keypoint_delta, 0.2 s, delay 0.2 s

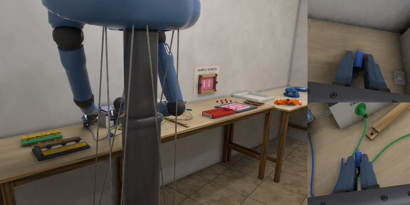R -230 483 1493, -21 70 68, 96 0 29, 13. L -463 552 1648, -44 66 61, 81 0 58, 24. Base. Camera 1371, 0 23 97, 100 -1 0

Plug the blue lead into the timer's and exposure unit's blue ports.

R500500500512500504488500497 L500501500480500486519501514 B500500500
